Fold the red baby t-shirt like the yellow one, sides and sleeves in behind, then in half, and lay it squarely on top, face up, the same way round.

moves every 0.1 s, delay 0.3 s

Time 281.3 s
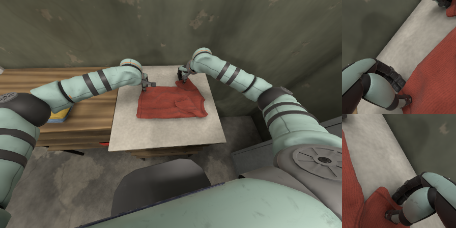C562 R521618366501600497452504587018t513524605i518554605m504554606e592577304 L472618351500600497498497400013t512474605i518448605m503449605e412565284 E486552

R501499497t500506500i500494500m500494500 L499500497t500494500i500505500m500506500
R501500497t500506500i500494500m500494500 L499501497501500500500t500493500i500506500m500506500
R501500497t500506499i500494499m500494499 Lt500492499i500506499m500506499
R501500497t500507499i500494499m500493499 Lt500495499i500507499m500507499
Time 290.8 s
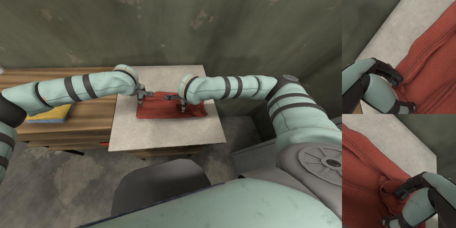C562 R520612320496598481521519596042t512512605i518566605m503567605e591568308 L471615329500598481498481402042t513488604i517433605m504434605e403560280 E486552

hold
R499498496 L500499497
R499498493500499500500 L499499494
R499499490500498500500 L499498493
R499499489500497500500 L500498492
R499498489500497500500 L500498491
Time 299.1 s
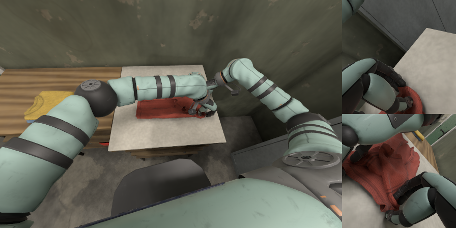C562 R543618338494600500400494502020t513523604i517556605m503555605e613581283 L545618312495600500400495502018t513478604i517447605m504448605e457560290 E486552

Rt500504500i500495500m500496500 L496500499t499498501i500504500m500505500
R498500500t500505500i500494500m500496501 L496500499t500498501i500505500m500505500
R497500500t500505500i500494500m500496501 L496500499t500497501i500505500m500506500
Rt500506499i500493499m500495500 Lt500496500i500505500m500506500
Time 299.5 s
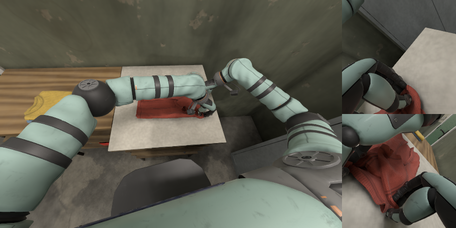C562 R543618338495600500400495502012t513526605i517551606m503550605e613581283 L544618312495600500400495502009t513474604i517452605m504453606e455560291 E486552

Rt500507499i500492499m500494499 Lt500495500i500506499m500506499
Ri500492499m500494500 Lt500494500i500507498m500505499
Rt500502499i500496499m500494499 Lt500496500m500502499
Ri500498499m500494500 Lt500490497i500507498m500505498
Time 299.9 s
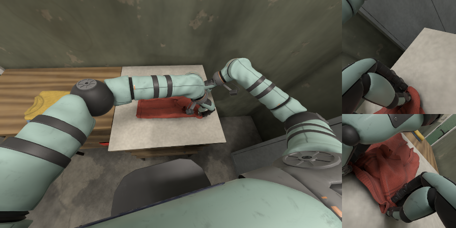C562 R542618338495600500400495502006t513528605i518547606m503546606e612581284 L543618313495600500400495502002t513472605i517455606m504458606e455560291 E486552

Rt500509498i500495498m500498499 Lt501481493i499512495m501509496
Rt501518495i499491497m501497498 Lt502476490i498516493m501510495
Rt502525491i499487494m501495496
Rt502526490i498487494m501494496 Lm500510494
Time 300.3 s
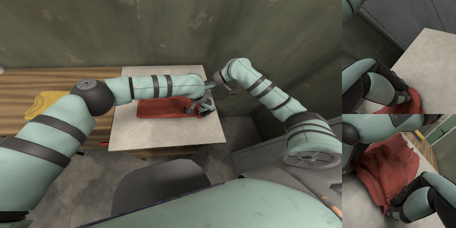C562 R542618338495600500400495502002t513526605i518541605m503541606e612581284 L543618313495600500400495502000t513471605i519458606m503459607e455560291 E486552

hold
hold
Ri497486493m500492496 Li498515493
hold
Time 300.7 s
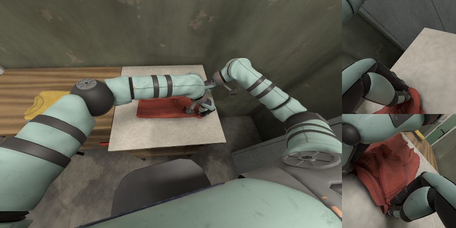C562 R542618338495600500400495503000t513529605i519541605m504542605e612581284 L543618313495600500400495502000t513470605i518458605m502460606e455560291 E486552

hold
Rt502525490
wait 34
R499496499 L499497499
R499491499500500499500 L498493498500500499500
R499487499500500498500 L497488498500500498500
R498485498 L496485498
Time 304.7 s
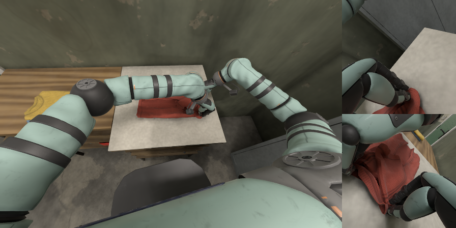C562 R542618338495600500400495503000t513530605i519541605m504542605e612581284 L543618313495600500400495502000t513470605i518458605m502461606e454559291 E486552

R496483498501499498500 L496483498500500498500
R496482498 L496481498
R494480499500500499500 L493480498500500499500
R492479499 L491480498
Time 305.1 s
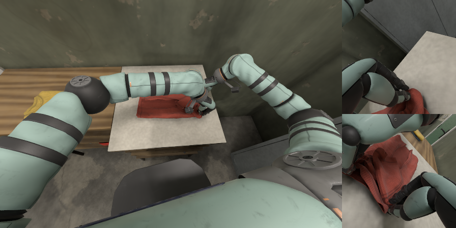C562 R541613338497600500400497502000t513531605i519542605m504541605e613577286 L542613312497600500400497502000t513470605i518458605m502461606e451557292 E486552

R489479499 L489480498
R487479499 L487480498
R484480499 L484480498
R482480499 L482480498
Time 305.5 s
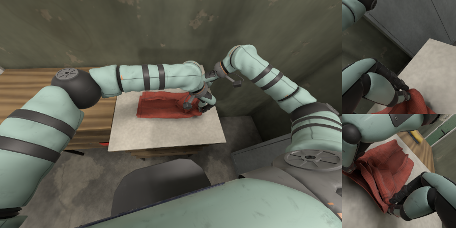C562 R539604338498600500400498502000t513531605i519542605m504541605e612572289 L539605312498600500400498502000t513470605i518458605m502461606e446552293 E486552

R480481499e487498514 L480481498
R479483499 L479483498
R478486499 L478486498
R478489499 L478489498
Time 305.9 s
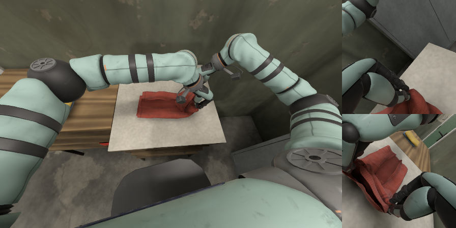C562 R532596338499600500400499502000t513531605i519542605m504541605e608570295 L532596311498600500400498502000t513470605i518458605m502461606e438547293 E486552

R479490499 L478491498
R479491499 L479492498
R479493499 L480493498
R480494499 L480494498e483496496
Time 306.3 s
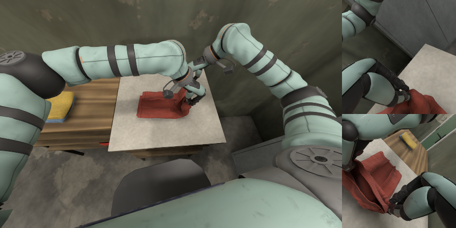C562 R522591338499600500400499502000t513531605i519542605m504541605e602568301 L522591311498600500400498502000t513470605i518458605m502461606e429544292 E486552

R482495499 L482496498
R485496499 L484497498
R487497498 L486497499
R489498498 L489498498
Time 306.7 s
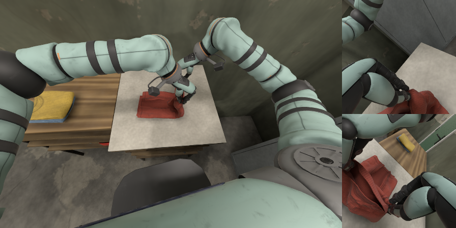C562 R514589338499600500400499502000t513531605i519542605m504541605e596568306 L514588311498600500400498502000t513470605i518458605m502461606e422543290 E486552

R494498499 L494498498
L498498499
hold
hold
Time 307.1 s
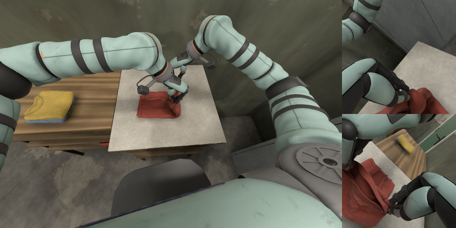C562 R509588338498600500400498502000t513531605i519542605m504541605e593568308 L509588311498600500400498502000t513470605i518458605m502461606e418543289 E486552

hold
R494499499 L494499499
R488499500500500499500 L488499500500500499500
R484500501500500498500 L484500500500500498500
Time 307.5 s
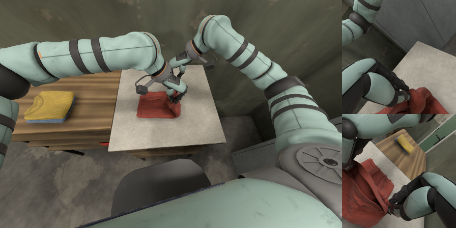C562 R508588338498600500400498502000t513531605i519542605m504541605e593568307 L508588311498600500400498502000t513470605i518458605m502461606e418543289 E486552

R482500502500500498500 L482502500500500498500
R480502502500500498500 L479503500500500498500
R479503501501500498500 L478503500500500497500
R477504501501500497500 L477504500500500497500
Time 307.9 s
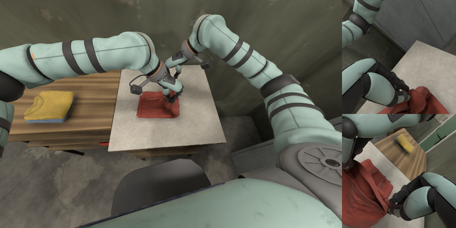C562 R503589339500600500400500502000t513531605i519542605m504541605e587567311 L503588311500600500400500502000t513470605i518458605m502461606e412545287 E486552

R476506501500500497500 L476506500500500498500
R476508500 L476509499
R477510500e477510502 L476511499500500499500
R479512499501500500500e478512501 L477512499
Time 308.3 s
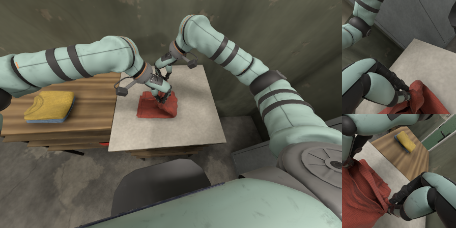C562 R494591340504600500400504502000t513531605i519542605m504541605e577567314 L494591312504600500400504502000t513470605i518458605m502461606e403549281 E486552

R480514499 L479514499
R483515499 L483515499
R486515499 L486515499
R489515499 L489515499
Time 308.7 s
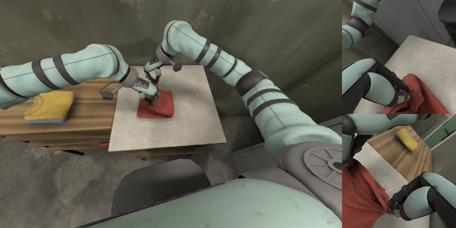C562 R484596340505600500400505502000t513531605i519542605m504541605e568571315 L483596312506600500400506502000t513470605i518458605m502461606e396553276 E486552

R491514499 L491514499
R492512499 L493513499
R494511499 L494512499
R496509499 L496509499
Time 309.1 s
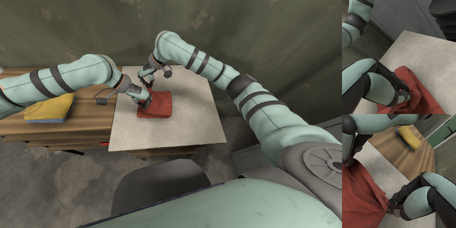C562 R478604340505600500400505502000t513531605i519542605m504541605e563575314 L477604312506600500400506502000t513470605i518458605m502461606e393558272 E486552

R498507500 L498507499
R500504499 L499504499
L500500499
hold
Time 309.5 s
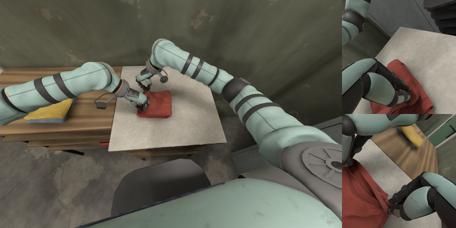C562 R475609341505600500400505502000t513531605i519542605m504541605e561578313 L475609312506600500400506502000t513470605i518458605m502461606e392561271 E486552

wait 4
R501498500 L501498499
hold
R501498499 L501499499
hold
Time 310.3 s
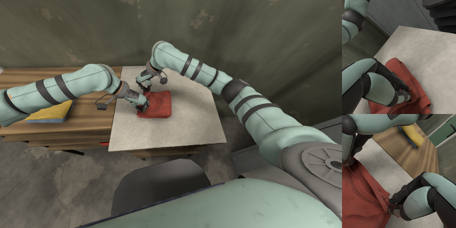C562 R475610341505600500400505502000t513531605i519542605m504541605e562578313 L475610312505600500400505502000t513470605i518458605m502461606e392561271 E486552

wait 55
R500500499500500501500 L499500499500500501500
R499501499500500503500 L498501499500500503500
R498502499500500504500 L498502498500500504500
R497503499500500504500 L497503498501500505500
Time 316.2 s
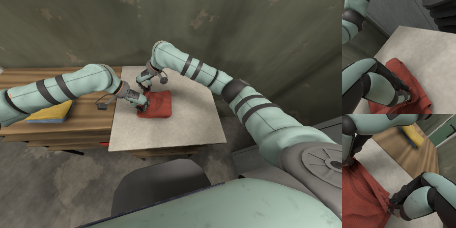C562 R475610341505600500400505502000t513531605i519542605m504541605e562578313 L475610313505600500400505502000t513470605i518458605m502461606e392561271 E486552

R497504499500500505500 L496504499501500505500
R497504499501500505500 L496504499500500505500
R497503500501500504500 L497503499500500504500
R498502500500500503500 L498501499500500503500
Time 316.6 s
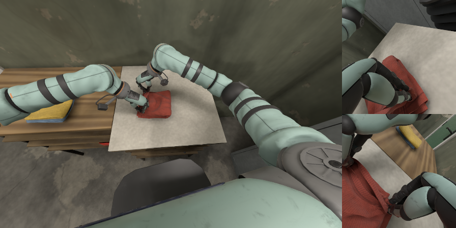C562 R474612341499600500400499502000t513531605i519542605m504541605e562581311 L473612312499600500400499502000t513470605i518458605m502461606e393560272 E486552

R499500499500500502500 Le502496502
hold
hold
hold
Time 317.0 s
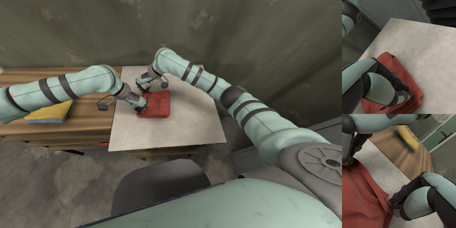C562 R473613341494600500400494502000t513531605i519542605m504541605e562584310 L472613312493600500400493502000t513470605i518458605m502461606e393558273 E486552

R499499499500500501500t502519492i497488495m500496497 L499499499500500501500t502480492i499512495m502505497
R498499499500500502500t500505497i499503499m499508500 L498499499500500502500t501495497i500497499m501493499
R498498499500500502500t500487500i498518501m500517501 L497498499500500502500t500512499i501482501m501478500
R498498499500500502500t500481500i499522501m500520501 L497498499500500502500t501518500i502478501m500476501
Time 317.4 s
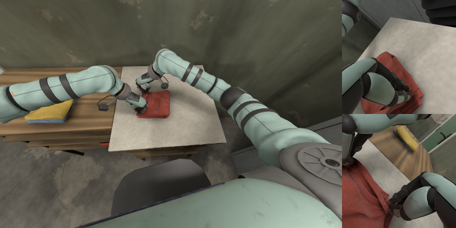C562 R472614341493600500400493502000t513531605i519542605m504541605e562584310 L471614313493600500400493502000t513470605i518458605m502461606e393558273 E486552

R497498499500500502500t500478500i499524499m500516500 L498498499500500502500t500520500i502477499m501481499
R497498499500500502500t500487500i499512499m500512500 L498498499500500502500t500511500i501488499m501489499
R498498499500500502500t500495500 L497498499500500502500
R498498499500500502500i499500500 L497498498500500502500m500498500
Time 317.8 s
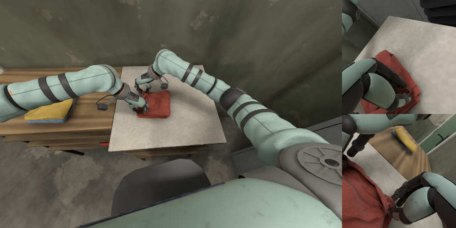C562 R471614341490599500401490502026t513520605i519559606m504558606e562585309 L470614313490600500401490502027t513481604i517441606m503440606e393557273 E486552

R498498499501500502500t500501500m500501500 L498498498500500502500
R498498499501500502500 L498498499501500502500i500501500
R497498499500500502500 L497498500501500502500
R497498499500500502500 L497498500500500502500
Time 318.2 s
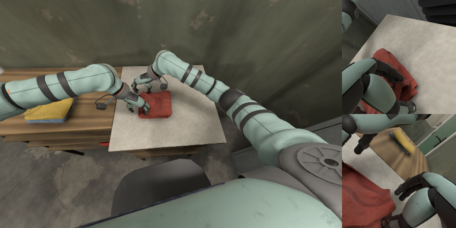C562 R470613341487599500401487502043t513511605i518567605m503566606e561586309 L469613312487599500401487502042t513488604i518433605m504434605e393556273 E486552

R497498499500500502500 L497498499500500502500
R498498499500500502500 L498498499500500502500
L499499499
L500499499
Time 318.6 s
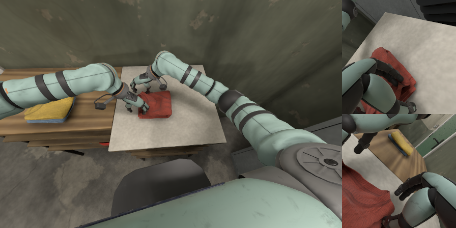C562 R468613341484599500401484502042t513512604i518567605m503566606e561587308 L467613313484599500401484502042t513488604i518434605m504434605e393554273 E486552

hold
R500499499
hold
R500496499 L499497499
R500493498500500499500 L498494499500500499500
R500491498500500498500 L498492499
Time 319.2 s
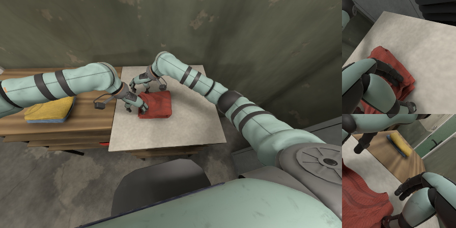C562 R468613341483599500402483502042t513512604i518567605m503566606e561587308 L467613313483599500401483502042t513488604i518434605m504434605e393554273 E486552

R500490499500500498500 L498491499500500498500
R500490499500500497500 L499491499500500496500
R501490499500501495500 L501491499500500494500
R503491497500500493500 L503492500500500493500
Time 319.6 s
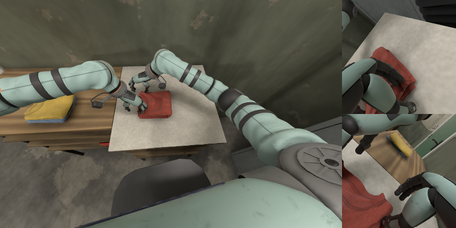C562 R467610341485599500401485502042t513512604i518567605m503566606e560585309 L465611313485599500401485502042t513488604i518434605m504434605e392553272 E486552

R504493495500500492500 L505493500500500493500
R504494495500500493500 L505495500500499493500
R504495495500500494500 L505495500500500495500
L503497499500500497500
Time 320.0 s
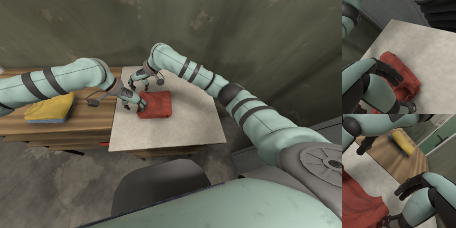C562 R469607340495600500400495502042t513512604i518567605m503566606e559580312 L467608313495600500400495502042t513488604i518434605m504434605e390555270 E486552

hold
hold
hold
R501501499500500499500t500497500i500503500m500503500 L502501499500500499500
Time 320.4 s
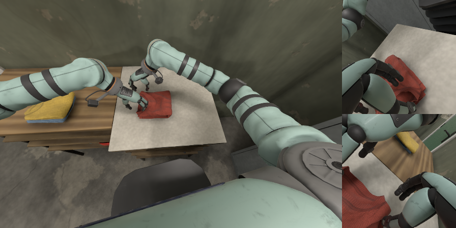C562 R470606339500600500400500502042t513512604i518567605m503566606e559577313 L468607313500600500400500502042t513488604i518434605m504434605e389556270 E486552

R500503498500500498500 L502503499500500498500
R500505498500500497500m500503500 L502505499500500497500
R500507498500500496500 L503507498500500496500
R500509499500500496500 L503509498500500495500
R500510499500500496500 L501509498500500495500
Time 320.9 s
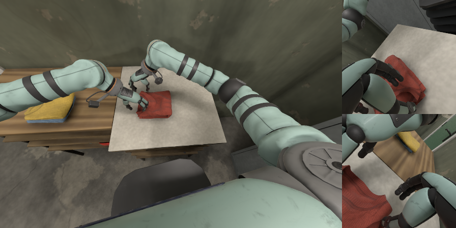C562 R470608339502600500400502502046t513510604i518569605m503569606e558577313 L469608313503600500400503502042t513488604i518434605m504434605e389558269 E486552

R500510499500500497500 L501509499
R501509499 L501510499
R501509499 L501509499
R501508499 L501508499
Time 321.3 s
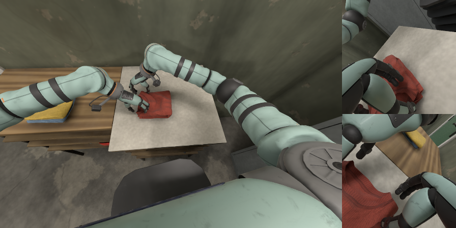C562 R470613339508600499400508502048t513509604i518569605m503570606e556578313 L470613313509600499400509502042t513488604i518434605m504434605e389563267 E486552

R501505499 L501506499
R501504499 L500504499
L500502499
hold
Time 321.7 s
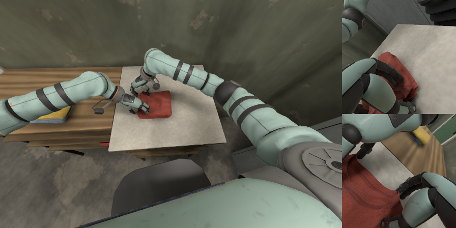C562 R470617339509600499400509502048t513509604i518569605m503570606e555580312 L470617313510600499400510502042t513488604i518434605m503434605e390566267 E486552

Li499499500m500500501
hold
L500501499
hold
Rt501499500
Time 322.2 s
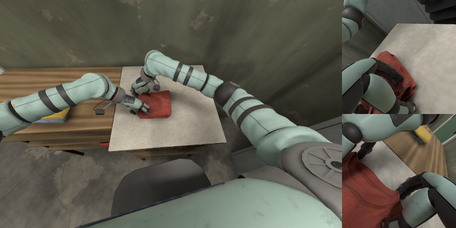C562 R470618339509600500400509502048t512509604i518569605m503570606e555580312 L470618313510599500401510502042t513488604i517434605m503434605e390566267 E486552

Rt500503500i500497500m500497500 L500501499500500500500t500497500i500502500m500502500
R501499499500500498500t500506500i500495500m500495500 L501501499500500498500t500495500i500505500m500505500
R501499499500500497500i500495500m500495500 L502500499500500497500t500495500
R502499499500500497500i500495500m500494500 L502500499500500497500t500496500i500504500m500504500
Rt500504500i500495500m500494500 L503500499500500498500t500496500i500504500m500504500
R502499499500500498500t500504500i500495500m500494500 L503500499500500498500i500504500m500504500
R503499499500500498500t500504500i500495500m500494500 L503500499500500497500t500496500i500504500m500504500
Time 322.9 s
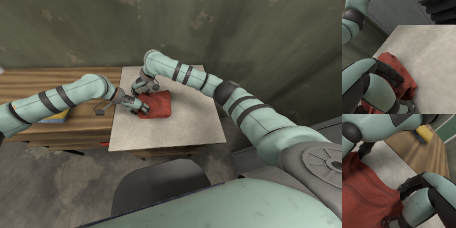C562 R470618339512599499401512502040t512512604i518565605m503565606e554579313 L470618313514599500401514502034t513484604i517437605m503437605e389568266 E486552

R503499499500500498500t500504500i500495500m500494500 L503500499500500497500t500496500i500504500m500504500
R503499499500500497500t500504500i500495500m500494500 L504500499500500497500i500504500m500504500
R503499500500500497500t501504500i500495500m500494500 L504500499500500496500t500496500i500504500m500504501
R503499500500500496500t501504500i500494500m500494500 L503500499499500495500t500496500i500504500m500503501
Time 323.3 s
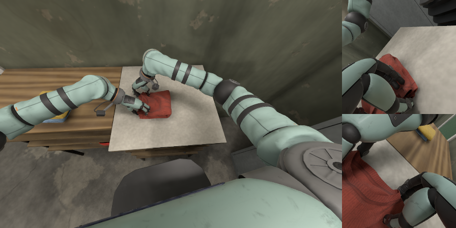C562 R471618339516599499401516502030t512516604i518559605m503558606e554578313 L472618313519598500402519502026t513480604i517442605m503442605e390570265 E486552

R503499499500500495500t500505500i500494500m500494500 L503500499500500494500t500496500i500504500m500504500
R503499499500500495500t500505500i500494500m500494500 L504500499500500493500t500496500i500504500m500505500
R503500499500500494500t500505500i500494499m500494499 L504500499500500495500t500496500i500504500
R502500499500500493500t500505500i500493499m500494499 L503500499t500495500i500504500m500504500
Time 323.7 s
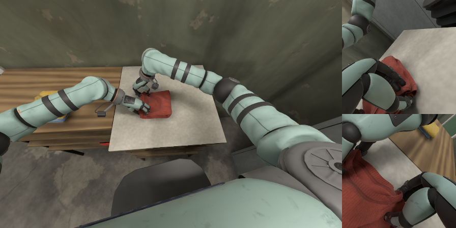C562 R472618339521598499402521502020t513520604i518553606m504551606e553576314 L473617313525597499403525502017t513477604i517447605m503447605e390573264 E486552

R502499499t500506500i500494500m500494500 Lt500495500i500505500m501505500
Rt500506500i500495500m500495500 Lt500494500i500505500
R502499500t500507499i500494499m500494499 Lt500494500i500506500m500505500
Rt500508499i500493498m500495499 Lt500496499i500507499m500506499
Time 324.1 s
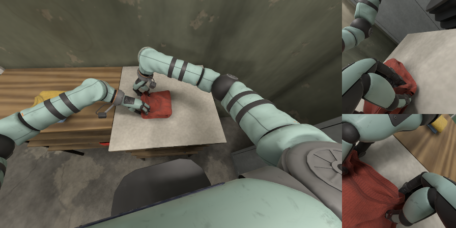C562 R473618339530595499405530502010t512523605i518547605m503544605e550574315 L474617313531595500405531502010t513474605i518451605m503451605e390575263 E486552

Rt500505499i500495499m500498499 Lt500498499i500508498m500502499
Rt501514496i499492497m501495497
Rt502524492i498486494m501492495 Lt501485496i499508497m500505498
Rt503529488i497482491m501490494 Lt502476492i498513495m501508497
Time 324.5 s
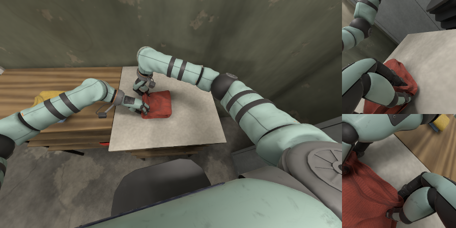C562 R473618339531595499405531502005t512525605i518544606m503541606e550574315 L474617313531595500405531502007t512473606i518454606m503453606e390575263 E486552

Lt503470487i498517491m501510495
Ri498483492 Lt504472488
hold
Li499517492
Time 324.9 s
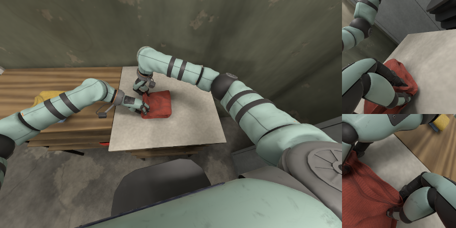C562 R473618339531595499405531502002t512527605i518542605m503541606e550573315 L474617313531595500405531502004t512471605i517455606m504454606e390575263 E486552

Rm501489494
Rt503528488
hold
hold
Ri498483491
